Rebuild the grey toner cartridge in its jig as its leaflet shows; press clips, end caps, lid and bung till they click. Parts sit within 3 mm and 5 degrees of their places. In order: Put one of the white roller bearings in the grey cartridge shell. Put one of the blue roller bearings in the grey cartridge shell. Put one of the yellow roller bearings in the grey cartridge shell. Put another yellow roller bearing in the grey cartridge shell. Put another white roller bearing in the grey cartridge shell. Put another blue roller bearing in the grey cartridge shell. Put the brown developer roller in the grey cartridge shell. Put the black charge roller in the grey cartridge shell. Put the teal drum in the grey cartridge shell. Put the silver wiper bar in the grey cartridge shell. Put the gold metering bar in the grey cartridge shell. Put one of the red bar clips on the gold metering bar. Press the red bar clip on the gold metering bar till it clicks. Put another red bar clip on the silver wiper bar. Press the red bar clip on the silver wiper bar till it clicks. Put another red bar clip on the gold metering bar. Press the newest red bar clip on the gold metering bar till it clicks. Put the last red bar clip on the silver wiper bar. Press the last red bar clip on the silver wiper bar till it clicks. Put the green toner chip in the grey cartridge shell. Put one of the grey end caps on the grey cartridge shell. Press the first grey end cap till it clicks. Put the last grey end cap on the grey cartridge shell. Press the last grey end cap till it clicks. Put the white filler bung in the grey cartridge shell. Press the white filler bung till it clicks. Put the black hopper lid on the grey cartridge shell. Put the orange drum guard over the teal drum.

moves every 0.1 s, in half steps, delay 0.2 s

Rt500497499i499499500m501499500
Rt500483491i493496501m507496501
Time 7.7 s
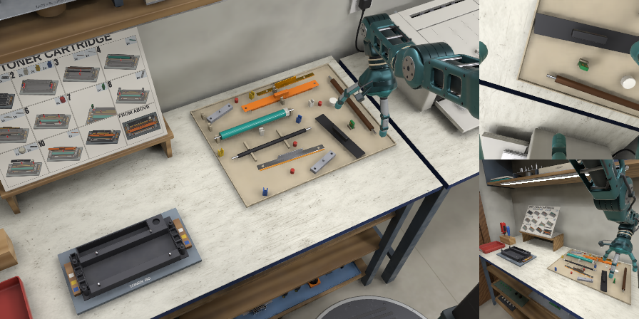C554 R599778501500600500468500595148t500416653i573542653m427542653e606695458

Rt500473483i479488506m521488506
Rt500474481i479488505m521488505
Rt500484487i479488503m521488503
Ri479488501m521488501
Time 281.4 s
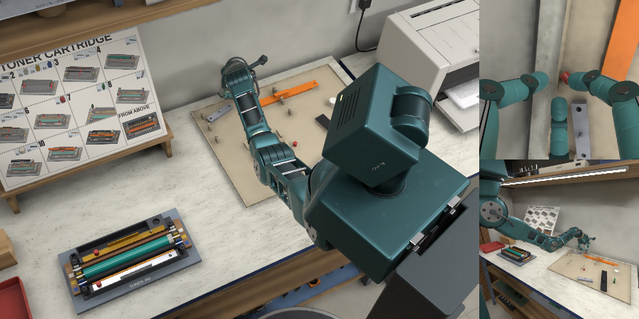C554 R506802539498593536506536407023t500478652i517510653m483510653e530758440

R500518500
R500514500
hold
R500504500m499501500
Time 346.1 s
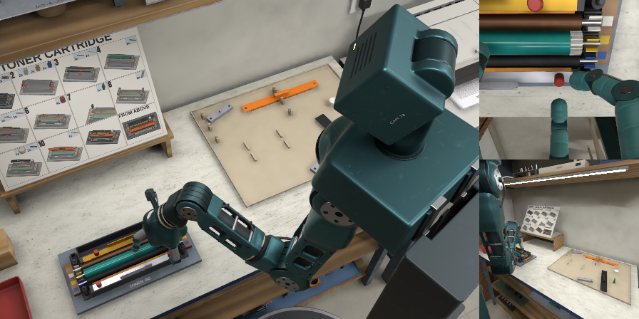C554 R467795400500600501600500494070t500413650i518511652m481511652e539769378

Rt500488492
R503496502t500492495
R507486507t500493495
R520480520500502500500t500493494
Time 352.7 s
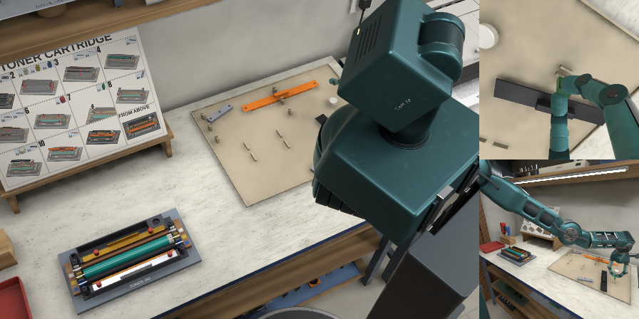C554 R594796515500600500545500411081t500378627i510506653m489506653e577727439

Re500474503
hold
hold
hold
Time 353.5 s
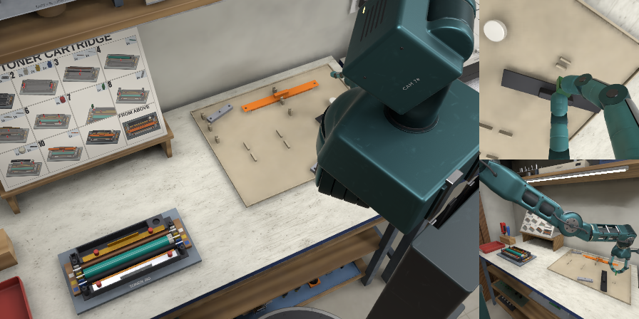C554 R593790515500600500546500411081t500378627i510506653m489506653e578720439

R444454472500448500500
R428464460500442500500
R419480451498440499500
R418494446498438499500
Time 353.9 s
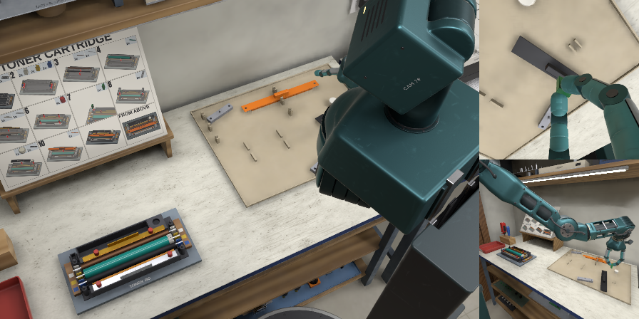C554 R585781511501600501571500430081t500378627i510506653m489506653e575724436

R419502441500438500500
R421508438499438502500
R421512438499438502500
R421514445504440501500
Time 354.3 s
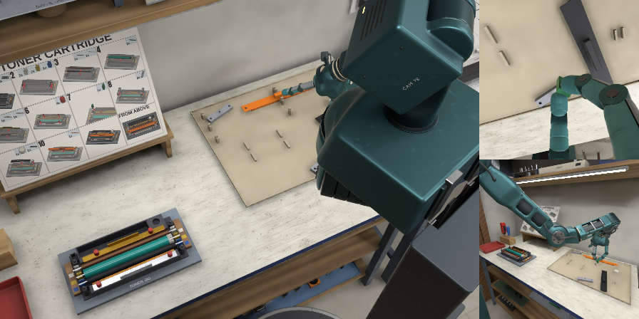C554 R567779500501600502595500468081t500378627i510506653m489506653e568733431

R417516457514444501500
R413518469522446501500
R409516476528446503500
R409514479529448501500
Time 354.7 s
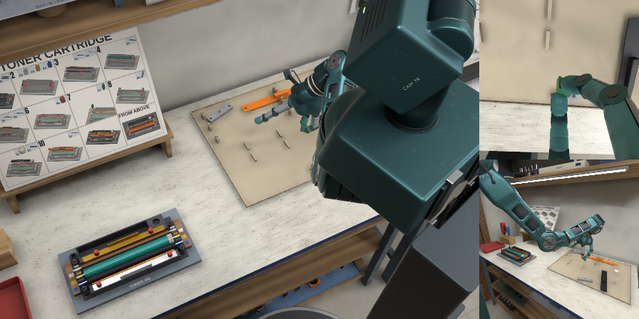C554 R550782490500599510599499511081t500378627i510506653m489506653e560740424

R412512475530448500500
R416510473530448497500
R418510473531448495500
R423508474529448494500
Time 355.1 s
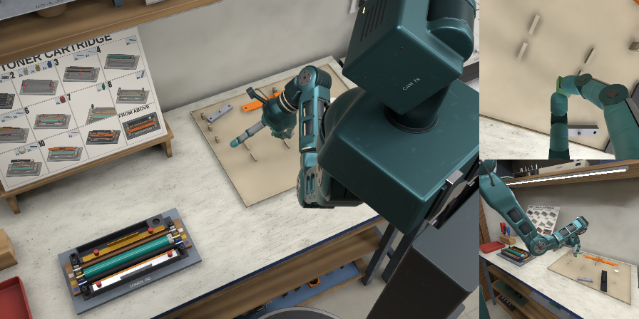C554 R530785486493595530588492547081t500378627i510506653m489506653e552746415

R428506473527448493500
R434504472529448491500
R437504474528448488500
R442502475528448486500
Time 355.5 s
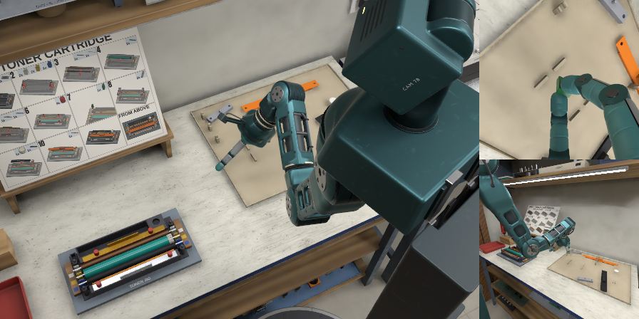C554 R516786482485588544567476571081t500378627i510506653m489506653e546750406

R446500476528448486500
R449502475527448483500
R452502478526450482500
R455502477524450480500
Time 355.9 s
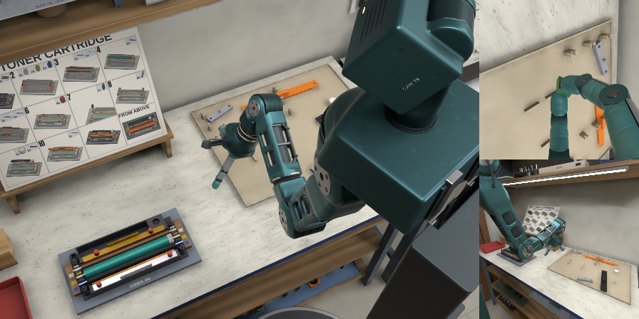C554 R501787476473579555527452583081t500378627i510506653m489506653e543752400

R458502477524448480500
R460502476525448479500
R463502476524450478500
R466500475520450475500
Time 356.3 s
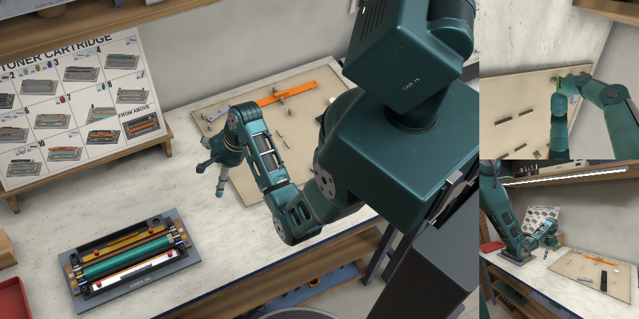C554 R491787472463574556488436576081t500378627i510506653m489506653e540752397

R466502475519448474500
R467502474519448474500
R468502472517450473500
R470502470516450472500
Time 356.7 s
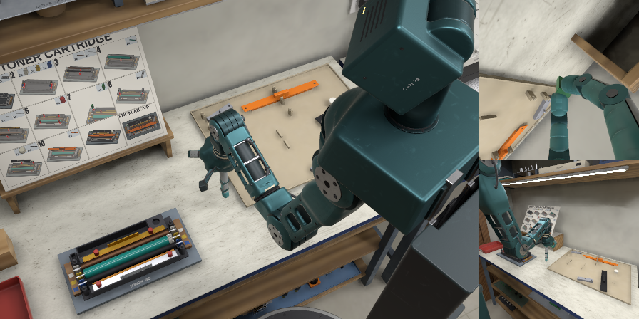C554 R483788466456573552450432553081t500378627i510506653m489506653e537752395

R470502470516450472500
R471502469514448471500
R471502469511448471500
R470502466510450470500
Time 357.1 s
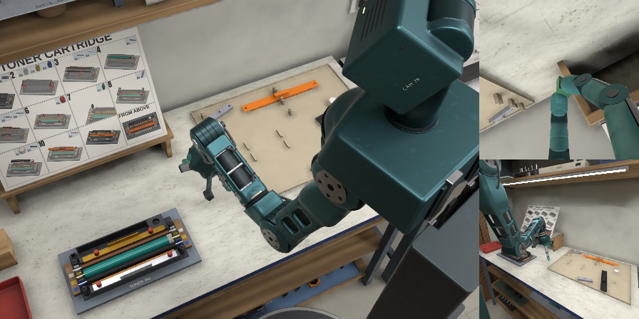C554 R477788460454577543422441521081t500378627i510506653m489506653e534752393

R470500463508450469500
R469498460506450467500
R468498459506448467500
R465496457505448469500
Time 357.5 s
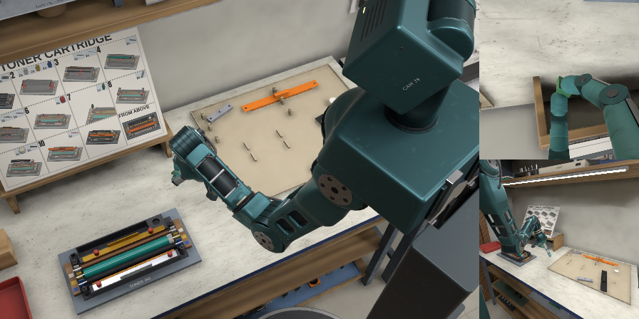C554 R470788452458585531409461485081t500378627i510506653m489506653e529751392

R461494455503448468500
R459492451501450468500
R457490447498450469500
R455486443496448468500
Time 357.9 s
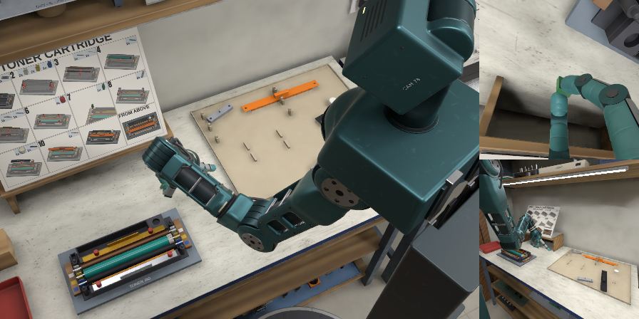C554 R462788443470593520415484450081t500378627i510506653m489506653e521749392

R452482440493448468500
R450478436492448470500
R449474434490448470500
R449470431488448472500
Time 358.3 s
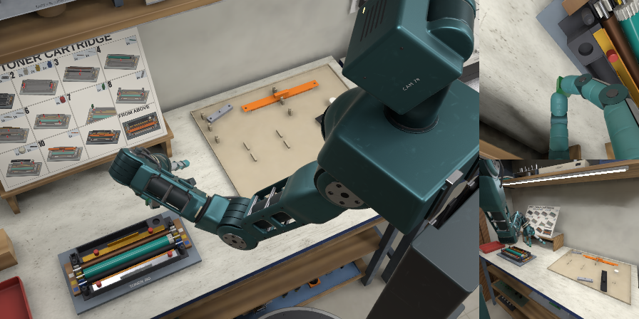C554 R453785430488599508438499422081t500378627i510506653m489506653e510744390

R446468431487448473500
R432466443493446483500
R417466457497442493500
R407468462498440499500
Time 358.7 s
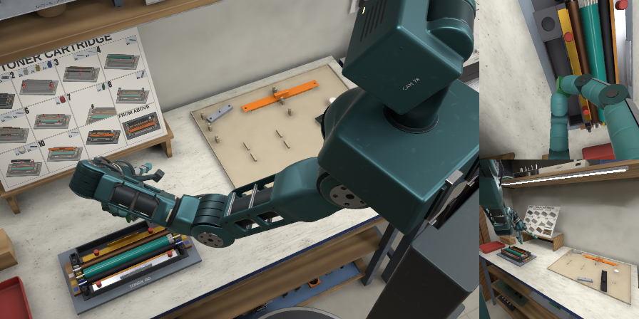C554 R443779417506600499468501405081t500378627i510506653m489506653e497735386

R402468461500440500500
R398470456499442502500
R404478452499446502500
R425494463500458503500
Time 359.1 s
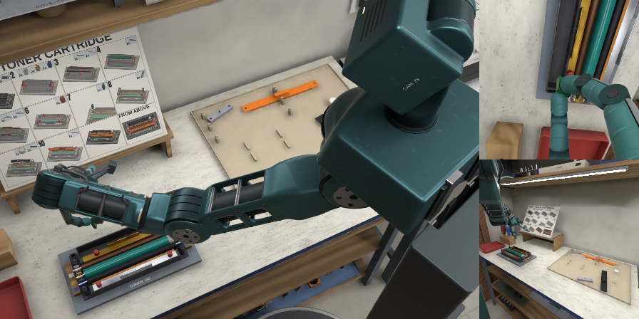C554 R421771408511599502517500402081t500378627i510506653m489506653e485724382

R450508476500470503500
R475510490
R491502499499496502500
R499500502
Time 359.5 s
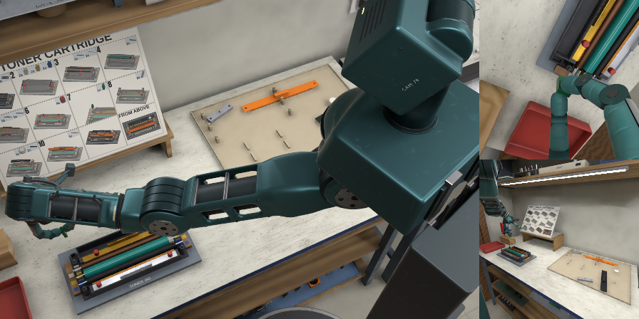C554 R407771401510599505544500410081t500378627i510506653m489506653e475709378

R499500502500500503500
hold
hold
hold
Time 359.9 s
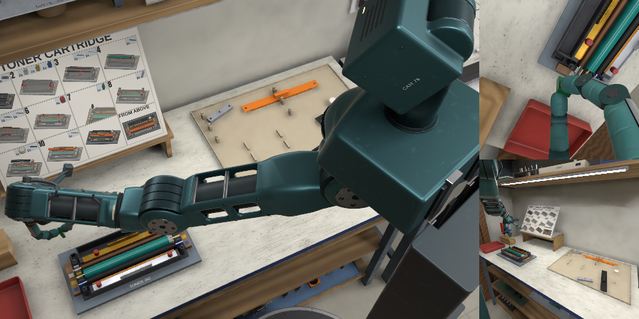C554 R407771401509599505545500411081t500378627i510506653m489506653e475708378

R500508500e499504502
R500522500e497520500
R500538500e499534502
R500550500e497538500
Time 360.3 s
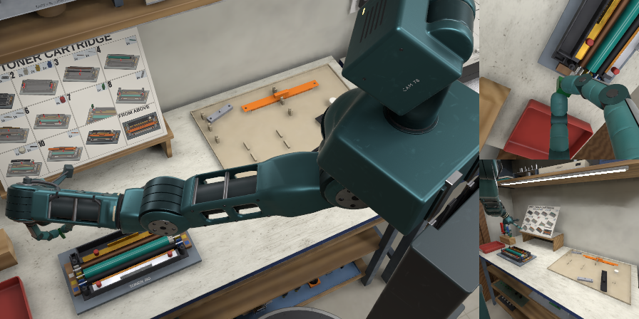C554 R407772401509599505545501411081t500378627i510506653m489506653e475709378

R500550500e497536500
R500542500e499536502
R500534500e500538500
R500534500e500538500
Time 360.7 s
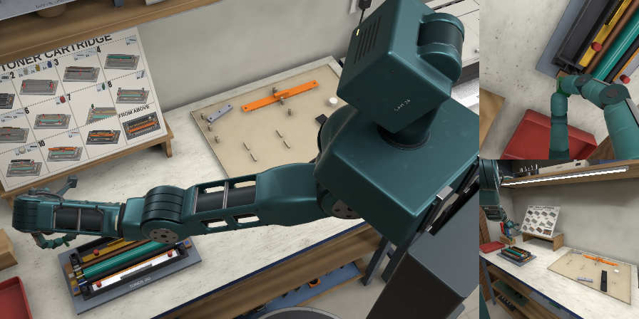C554 R407782401509599505545500411081t500378627i510506653m489506653e475716378

R500536500e500538500
R500538500e499538502
R500538500e499538502
R502536501e500538500
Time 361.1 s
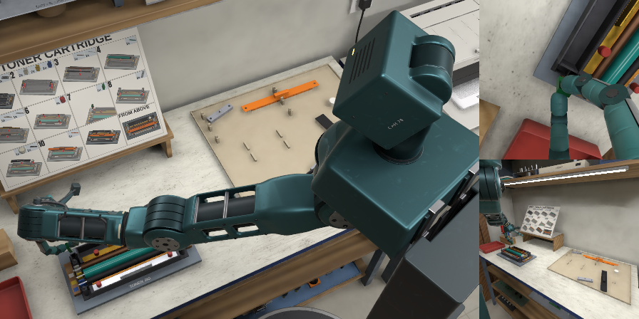C554 R407790401509599505545501411081t500378627i510506653m489506653e475725378

R502528501e500536500
R500516500e500532500
Re498518499
hold
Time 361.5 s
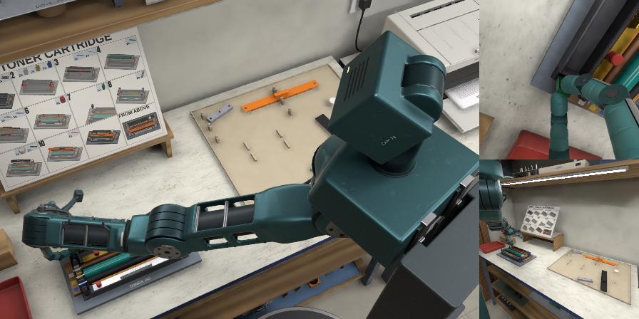C554 R407797401509599505545501411081t500378627i510506653m489506653e475733378

hold
hold
R501504498501500498500
R502508497
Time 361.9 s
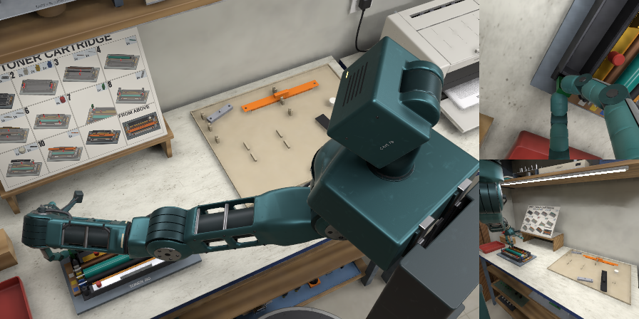C554 R406797401509599505545501411081t500378627i510506653m489506653e475735378

hold
hold
hold
R500500500
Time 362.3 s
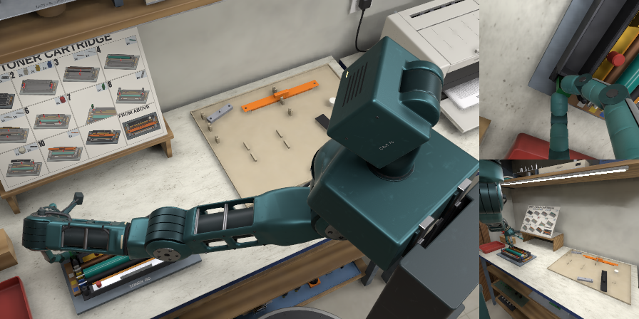C554 R407798401510599506545501411081t500378627i510506653m489506653e475734378

hold
R500502500
R500502500
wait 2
Ri506503500m497502500
